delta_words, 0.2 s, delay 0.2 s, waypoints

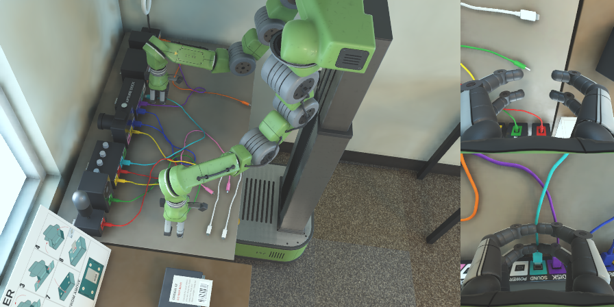R -172 1313 1134, 0 100 -4, -11 -4 -99, 0, tips 18 -6 130, 18 5 130, -18 7 131, -18 -8 130. L -69 1264 592, 0 100 0, -11 0 -99, 40, tips 18 28 131, 18 -28 131, -18 -28 130, -18 28 130. Base. Camera 1337, 6 82 56, 100 -8 0

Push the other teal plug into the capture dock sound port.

R left 8 away 1 tipleft 1 open 1t500503498i500495497m500494497r500506497 L right 0 tipaway 0 close 1i500500500m500499500r500500500 B500500500
